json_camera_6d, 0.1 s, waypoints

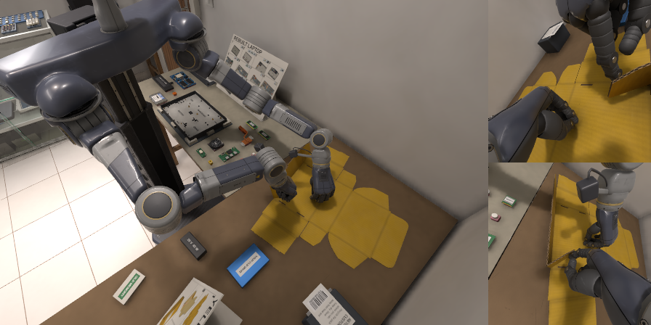R 110 122 826, -27 69 68, 89 -9 45, 0, tips 33 78 94, 29 110 121, 5 40 64, -10 37 59, -22 37 55. L 271 135 897, 3 63 77, -8 -77 63, 0, tips 13 -46 122, 22 -46 124, 5 -49 124, -12 -51 122, -28 -53 109. Base. Camera 805, -2 -62 -78
{"right": {"position": [0.110, 0.122, 0.826], "rotation": [-0.367, -0.722, 0.586, 0.890, -0.090, 0.447], "gripper": 0.000, "thumb": [0.033, 0.078, 0.094], "index": [0.029, 0.110, 0.121], "middle": [0.005, 0.040, 0.064], "ring": [-0.010, 0.037, 0.059], "little": [-0.022, 0.037, 0.055]}, "left": {"position": [0.271, 0.135, 0.897], "rotation": [-0.997, 0.077, -0.030, -0.079, -0.770, 0.633], "gripper": 0.000, "thumb": [0.013, -0.046, 0.122], "index": [0.022, -0.046, 0.124], "middle": [0.005, -0.049, 0.124], "ring": [-0.012, -0.051, 0.122], "little": [-0.028, -0.053, 0.109]}, "base": [0.000, 0.000, 0.000]}

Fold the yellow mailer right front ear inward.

{"right": {"position": [0.108, 0.104, 0.848], "rotation": [-0.360, -0.708, 0.608, 0.904, -0.103, 0.415], "gripper": 0.000, "thumb": [0.033, 0.077, 0.094], "index": [0.030, 0.111, 0.121], "middle": [0.005, 0.039, 0.065], "ring": [-0.010, 0.037, 0.059], "little": [-0.021, 0.037, 0.055]}, "left": {"position": [0.268, 0.143, 0.910], "rotation": [-0.996, 0.075, -0.042, -0.085, -0.775, 0.627], "gripper": 0.000, "thumb": [0.019, -0.071, 0.109], "index": [0.020, -0.034, 0.118], "middle": [0.004, -0.042, 0.121], "ring": [-0.012, -0.051, 0.122], "little": [-0.028, -0.054, 0.110]}, "base": [0.000, 0.000, 0.000]}
